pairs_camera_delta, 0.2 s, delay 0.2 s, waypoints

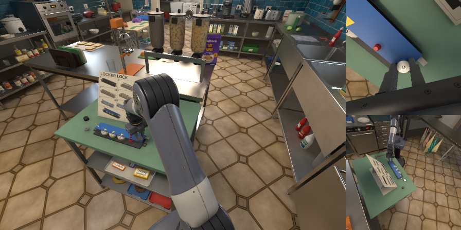R -183 122 823, -1 74 68, 76 -44 49, 24. Base. Camera 693, 0 -74 -67

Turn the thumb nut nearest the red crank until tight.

position x=+2 y=+0 z=-2 rotation rx=-0.2 ry=+0.0 rz=-0.3 grip=+9 | base forward=+0 left=+0 turn_left=+0.0
